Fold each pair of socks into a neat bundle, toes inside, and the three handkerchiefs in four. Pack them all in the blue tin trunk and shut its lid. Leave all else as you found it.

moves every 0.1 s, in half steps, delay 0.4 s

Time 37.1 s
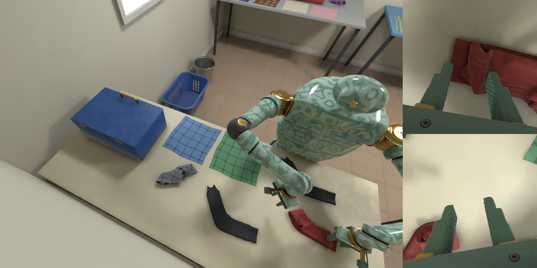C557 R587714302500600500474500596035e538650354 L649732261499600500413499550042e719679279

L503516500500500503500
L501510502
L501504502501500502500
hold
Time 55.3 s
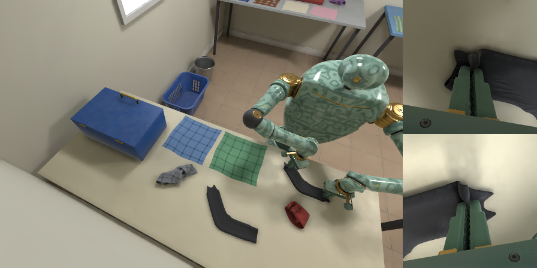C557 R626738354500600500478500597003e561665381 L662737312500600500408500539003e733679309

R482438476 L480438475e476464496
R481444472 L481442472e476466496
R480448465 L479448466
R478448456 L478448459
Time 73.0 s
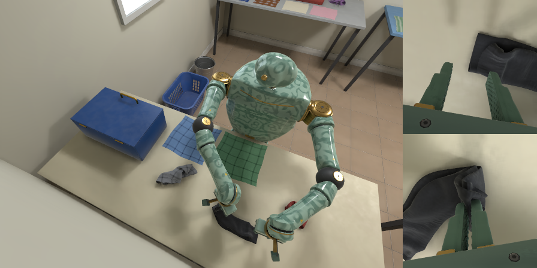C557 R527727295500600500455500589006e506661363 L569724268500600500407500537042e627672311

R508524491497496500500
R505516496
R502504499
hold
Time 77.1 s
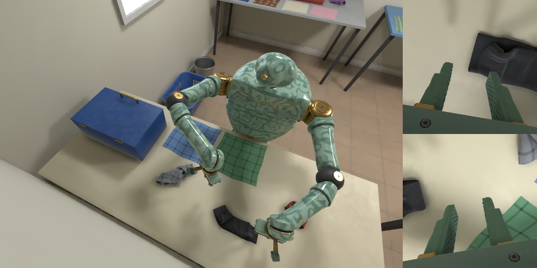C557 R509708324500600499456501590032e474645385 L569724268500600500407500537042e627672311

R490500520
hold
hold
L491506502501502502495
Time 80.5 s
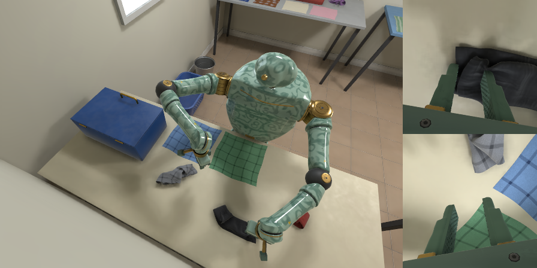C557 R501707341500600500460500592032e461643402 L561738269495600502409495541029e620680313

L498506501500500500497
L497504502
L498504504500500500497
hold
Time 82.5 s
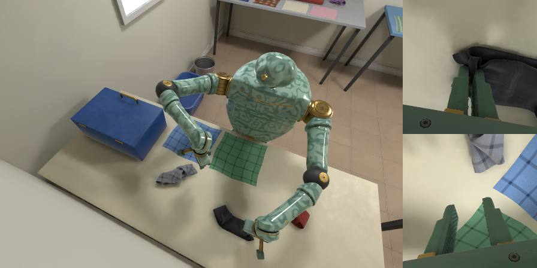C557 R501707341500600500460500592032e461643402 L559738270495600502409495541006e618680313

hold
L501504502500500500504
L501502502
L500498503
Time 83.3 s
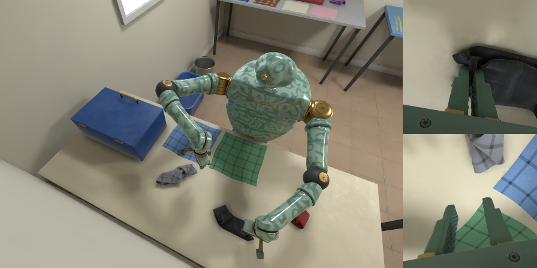C557 R500707341500600500460500592032e461643402 L559738270495600502409495541005e618679313

L486462508498502494500
L483464511498506497500
L480466510497510500500e490476500
L475468514497512502500
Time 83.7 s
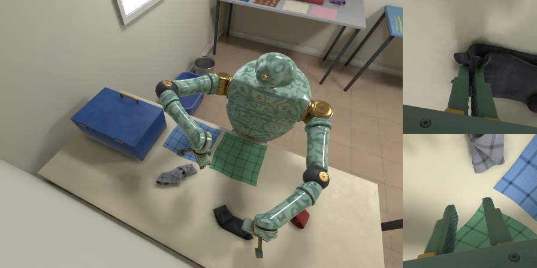C557 R500707341500600500460500592032e461643402 L557732271498600501409498542005e616676313

L471468515497514502500
L468474517498514501500
L469478519498514501500
L468486520497514502500
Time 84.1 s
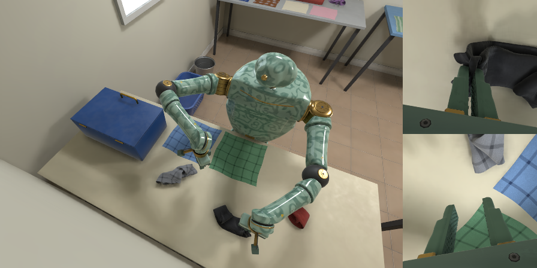C557 R500707341500600500460500592032e461643402 L553725273499600499412500547005e613671313

L468490520495516504500
L464492523495516504500
L463492524495516504500
L464494523497516505500
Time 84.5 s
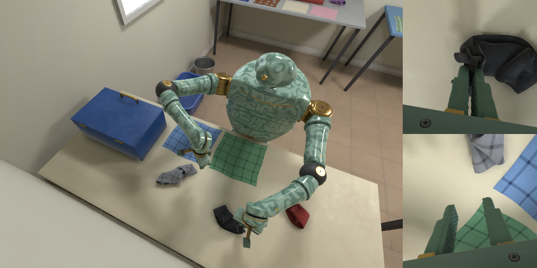C557 R500707341500600500460500592032e461643402 L546720277498600497417500556005e609670315

L466498524497516505500
L467504526497516502500
L467510526497516502500
L467516526497514505500
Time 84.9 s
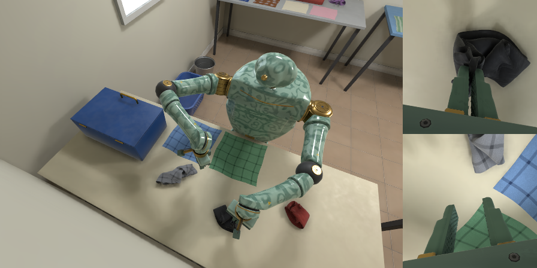C557 R500707341500600500460500592032e461643402 L539719281495600495423500564005e607669316

L471520525497514505500
L476522524498514504500
L480524523497514502504
L483526521498510501500
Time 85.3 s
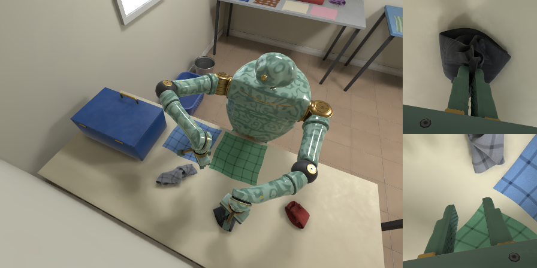C557 R500707341500600500460500592032e461643402 L532721286492599493431499573005e603671317

L488524517498506501500
L490524516498506501500
L492526516500506500500
L497522512500504500500
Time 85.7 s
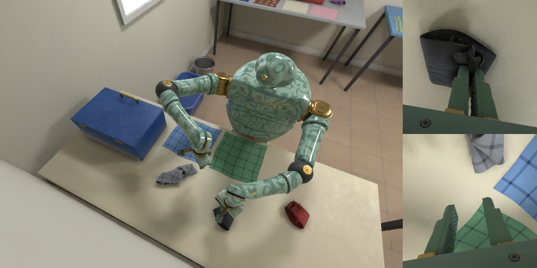C557 R500707341500600500460500592032e461643402 L527726291489599492439499579005e601675319

L499514508
L501506504500502500500
hold
hold
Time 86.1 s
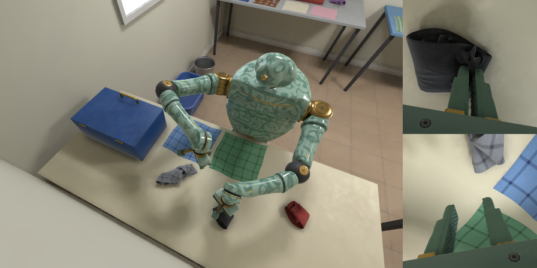C557 R500707341500600500460500592032e461643402 L525731294489599492442500581005e600677320

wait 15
L495500506500500500527
L491498512
L490498516
L491496517
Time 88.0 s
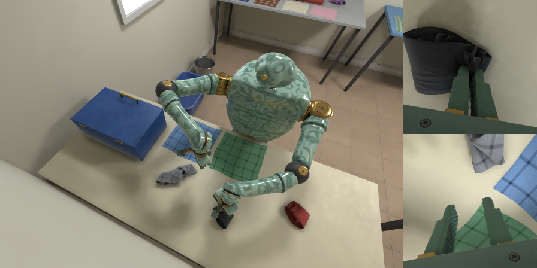C557 R500707341500600500460500592032e461643402 L525733294488599492443500582005e600679320

L489492519
L488488517
L491478515
L496466508
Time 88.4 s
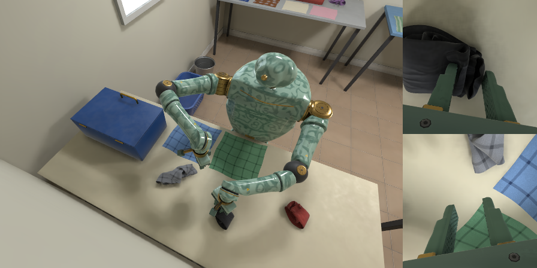C557 R500707341500600500460500592032e461643402 L523733297489599492443500582032e599679321

L502456506502496499500
L509452505503490495500
L529454511508482491500
L546458517510478487500
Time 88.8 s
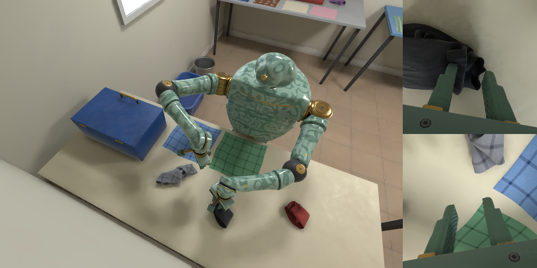C557 R500707341500600500460500592032e461643402 L521729300488599492442500582032e597677321

L562464520510474487500
L567470524510474490500
L569474527508474494500
L570478531503474498500
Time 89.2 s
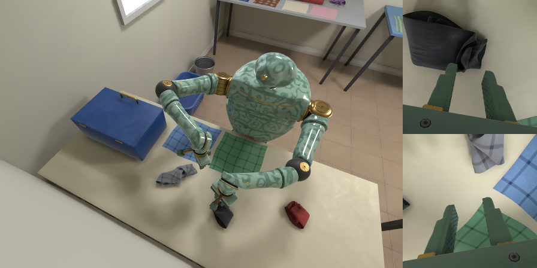C557 R500707341500600500460500592032e461643402 L525720302493600495435499576032e598672320

L577484537500474497500
L576488539502476499500
L551494529
L521498511502494499500
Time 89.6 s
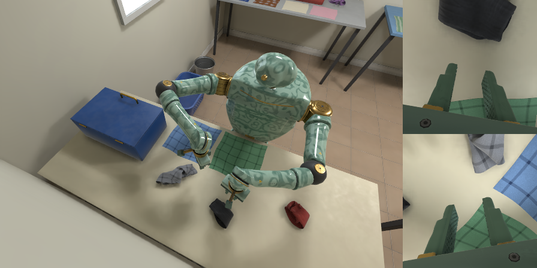C557 R500707341500600500460500592032e461644402 L540713307499600499420500561032e612665313

hold
hold
R501498502 B499500500
B492501500
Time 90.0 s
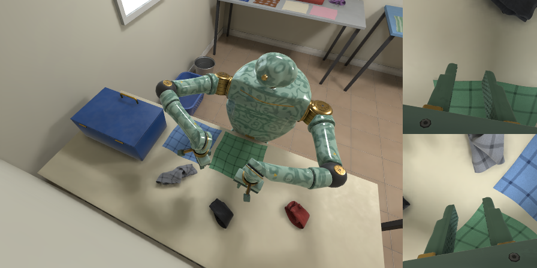C557 R501707341500600500460500592032e461644402 L551712313499600500414500551032e623662311

B479504500
B464506500
B452509499
B444510498
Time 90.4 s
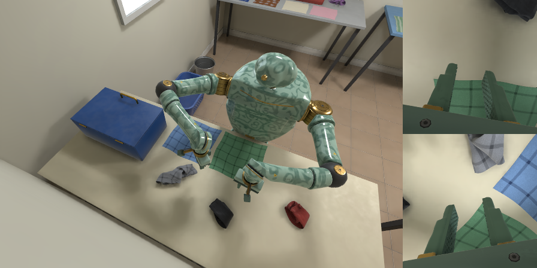C557 R501707341500600500460500592032e461643402 L551712313500600500414500551032e623662311

B442510499
B444509500
B451508500
B461507500
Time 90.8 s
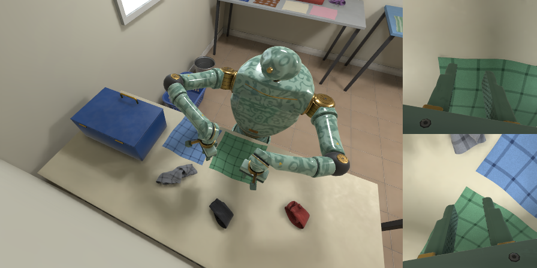C557 R510707355500600500460500592032e469643413 L560712327500600500414500551032e630662322

B475504500
B489502500
hold
hold
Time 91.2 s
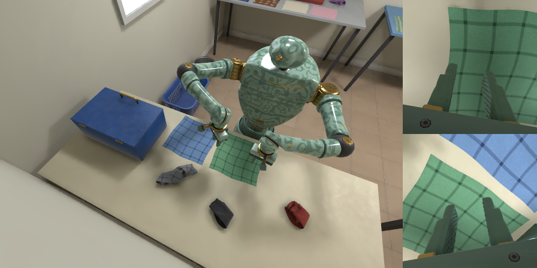C557 R524707376500600500460500592032e485643436 L574712347500600500414500551032e646662345

hold
hold
hold
hold
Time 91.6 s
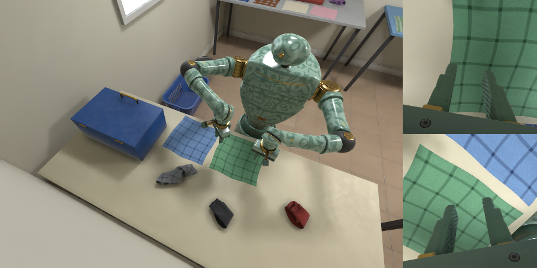C557 R525707377500600500461500592032e486644438 L575712349500600500414500551032e647662347

R519502511500492500500 L489502496500498500500
R540506522500482500500 L475504491500496500500
R560514532500472500500 L463508488500494500500
R571520539500466500500 L453512486500494500500
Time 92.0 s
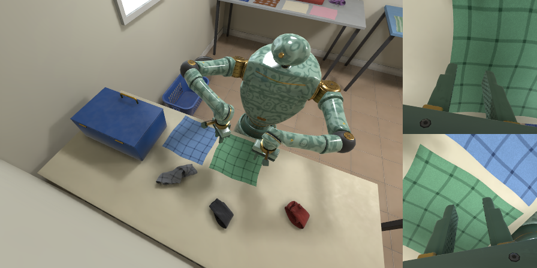C557 R525707378500600500461500592032e486643438 L575712349500600500414500551032e647662347

R574522539500464500500 L452516484500494500500
R571524536500462500500 L453518486498492501500
R569526530500462500500 L455520487498492501500
R564528526500464500500 L456522489498492501500
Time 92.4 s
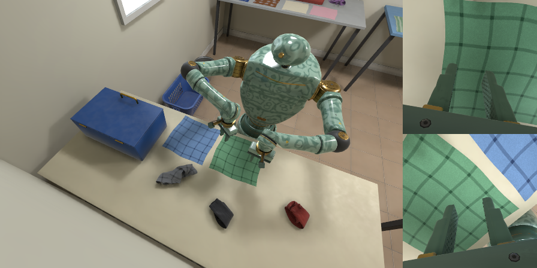C557 R535709382500600500447500585032e487644437 L570713347500600500413500549032e643662348

R558532523500470500500 L460524491
R556534520500474500500 L463526491
R554536517502478499500 L464530493
R549540515502482499500 L465534494
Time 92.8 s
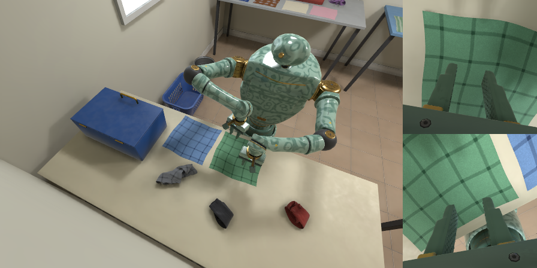C557 R550714389499600500426500567032e491645431 L560718344500600501410500544032e632665351

R547544512499482498500 L468536495
R543544510499482498500 L471538495500498500500
R532538505500486500500 L478530497
R521526504500492500500 L484522499498500501500
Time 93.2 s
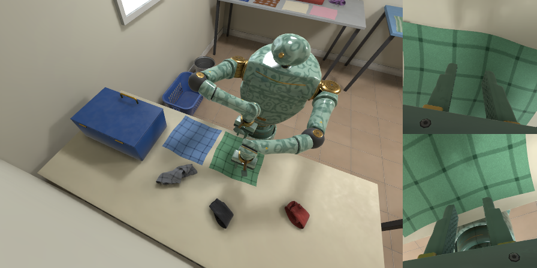C557 R561722393499600500415499553032e497648422 L552724342500600500410500543032e623669356

R511512501 L492510499
hold
hold
hold
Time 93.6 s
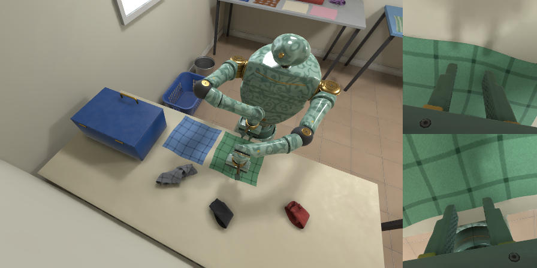C557 R569731394500600500410500543032e504654414 L546731341500600501409500542032e614673362

R500506503 L500504500
R500512503 L502510499
R498518501 L500518497
R498522501 L501520494
R500526503 L500522497
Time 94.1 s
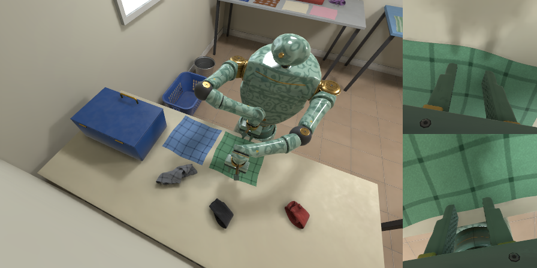C557 R570732394500600500409500542032e504655414 L545732341500600500409500542032e614674362

R500524503 L500522497
R498520501 L500518497
R500512500 L500510497
R501506502 L502506499
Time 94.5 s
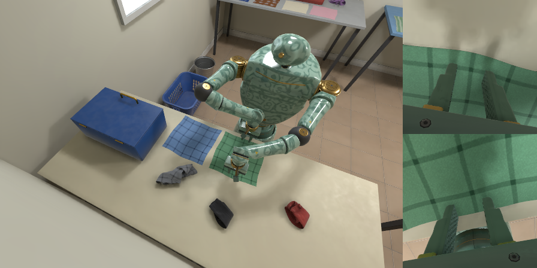C557 R569736395500600500409500542032e504658414 L545736340500600500409500542032e613676363

hold
hold
R500506500500498500497 L500506500500500500497
hold
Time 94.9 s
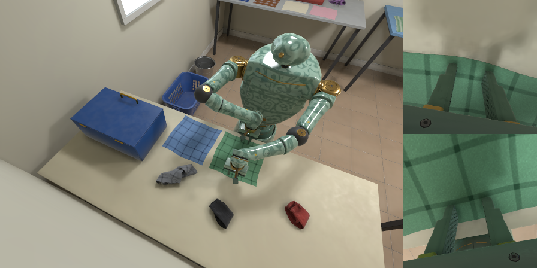C557 R569739395500600500409500543032e504659414 L545739340500600500409500542032e613677364

R498506501501500502497 L500506500501500502497
hold
R498506501500500500497 L500506500500500500497
hold
R498506501501500502497 L498506501502500499497
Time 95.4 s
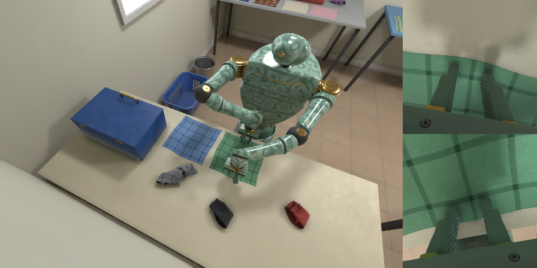C557 R569739395500600500409501542027e504659414 L545739340500600500409500542027e613677364

hold
R498506501500500500497 L500506500501500502497
hold
R498506501501500502497 L502506499500500500497
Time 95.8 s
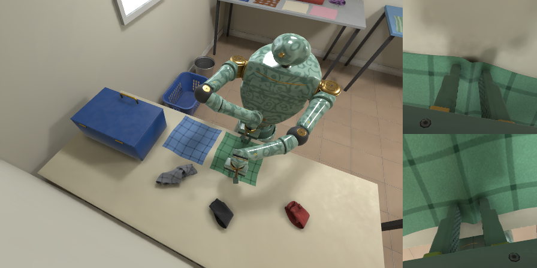C557 R569739395500600500409501542022e504659414 L545739339500600499409500542021e612677365

R498506501501500502500 L500506500
R498506501500500500497 L500506500500500500497
hold
R498506501501500502497 L500506500500500500497
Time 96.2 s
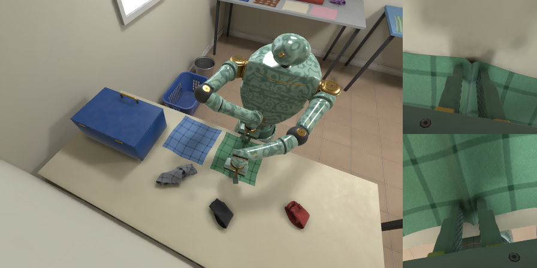C557 R569739395500600500409501542016e504659414 L545739339500600500409500542015e613677364

hold
R500506500500500500497 L500506500501500502497
hold
R498506501500500500497 L500506500502500499497
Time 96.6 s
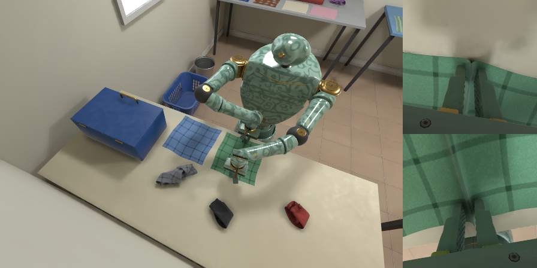C557 R569739395500600500409501542011e504659414 L545739339500600500409500542010e613677364

hold
hold
hold
hold
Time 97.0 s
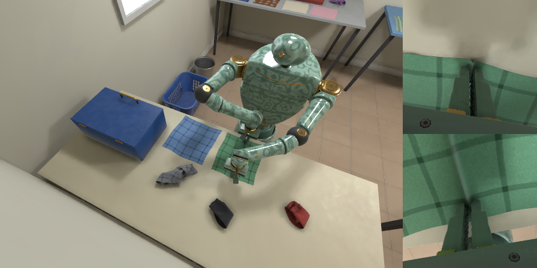C557 R569739395500600500409501542006e504659414 L545739339499600500409500542004e613677364

L500506500500500500508
hold
hold
hold
hold
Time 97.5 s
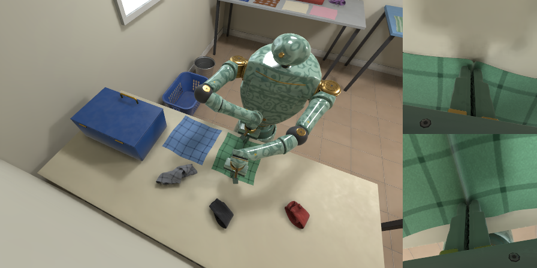C557 R569739395500600499409501542002e504659414 L545739339500600500409500542002e612677365

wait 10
R498502501501500502497 L500502500500500500504
R498496501 L500496500
R501486502 L500486500
R501474502500500500504 L501474502
R501466502 L501466502
R501466502 L501464502
R500462503 L500462500
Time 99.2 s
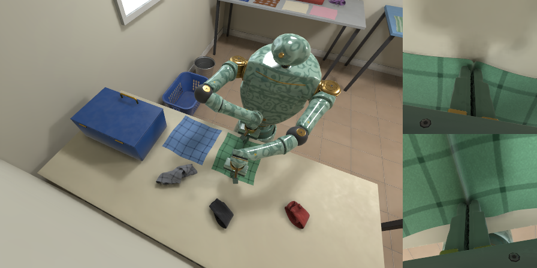C557 R569739395500600500409500542002e504659414 L545738339500600500409500542002e613677364

R500458503 L500458500
R501454502 L500454500
R501452502 L498450501
R501448502 L498448501
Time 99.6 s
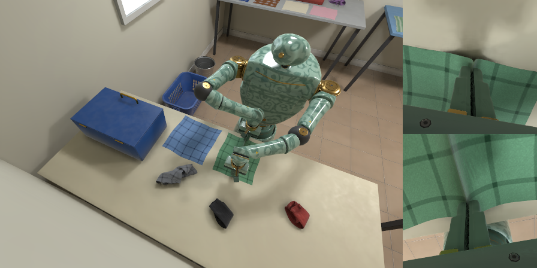C557 R569733395500600500409500542002e503655414 L545732339500600500409500542002e613674363

R501442502 L498442501
R500438503 L500438500
R501438502 L500438500500502500500
R501450502 L498448501
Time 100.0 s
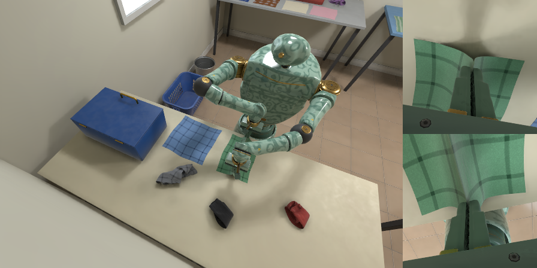C557 R569722395500600500409500542002e503647417 L545722340500600500409500542002e613668363

R501464502 L498462501
R500480503 L498480501
hold
hold
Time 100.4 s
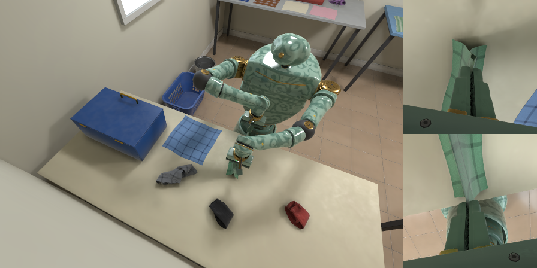C557 R569710395500600500409500542002e502640420 L545709339500600500409500542002e612661363

hold
R501500502
hold
hold
